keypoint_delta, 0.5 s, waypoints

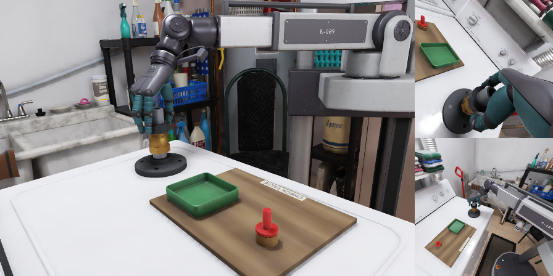R -124 179 687, 0 100 0, -53 0 -85, 66, tips 15 7 122, 24 88 123, 6 88 123, -8 30 74, -18 31 65. Camera 287, -1 30 95, 100 4 0

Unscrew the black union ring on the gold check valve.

R501500500534500420463500576t500499500i500500500m500500500r499501504l500501505
